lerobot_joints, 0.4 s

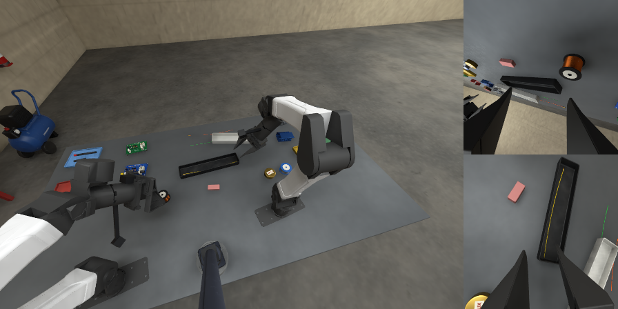R joints -11 -10 121 66 57 56, 292 -220 137, 16 52 -84, 89 30 36, 40. L joints 34 -37 139 37 71 0, 223 125 115, 33 -61 -72, 70 67 -24, 75. Camera -90 -29 640, 58 -24 -78, -38 -92 0
{"right_j1.pos": -11.3, "right_j2.pos": -10.3, "right_j3.pos": 120.8, "right_j4.pos": 65.8, "right_j5.pos": 57.0, "right_j6.pos": 56.3, "right_grip.pos": 53, "left_j1.pos": 33.9, "left_j2.pos": -37.1, "left_j3.pos": 139.3, "left_j4.pos": 37.2, "left_j5.pos": 71.4, "left_j6.pos": -0.1, "left_grip.pos": 100}

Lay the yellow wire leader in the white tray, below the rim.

{"right_j1.pos": 4.1, "right_j2.pos": -0.6, "right_j3.pos": 110.8, "right_j4.pos": 65.2, "right_j5.pos": 65.1, "right_j6.pos": 37.8, "right_grip.pos": 32, "left_j1.pos": 33.9, "left_j2.pos": -37.1, "left_j3.pos": 139.3, "left_j4.pos": 37.2, "left_j5.pos": 71.4, "left_j6.pos": -0.1, "left_grip.pos": 100}
